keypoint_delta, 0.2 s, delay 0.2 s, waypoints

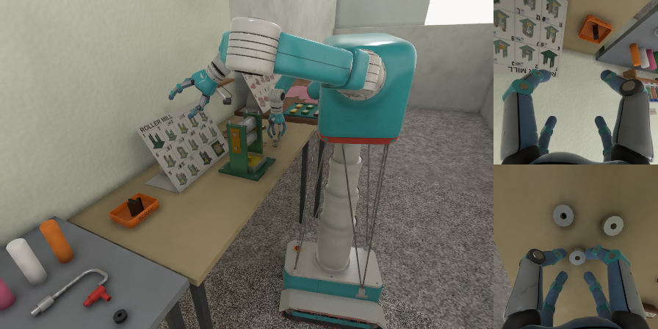R 126 581 1334, -1 100 0, -34 0 94, 41, tips 0 -27 123, 27 0 123, 0 27 123, -27 0 123. L -212 237 845, -77 63 7, 37 54 -76, 96, tips 0 55 123, 55 0 123, 0 -55 123, -55 0 123. Base. Camera 619, -3 49 87, 100 6 0

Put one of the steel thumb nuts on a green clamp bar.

R496520500497500508503500492t500505499i493500498m500494498r507500498 L500500501503503496499498503t500501500i500500500r499500500 B500500499
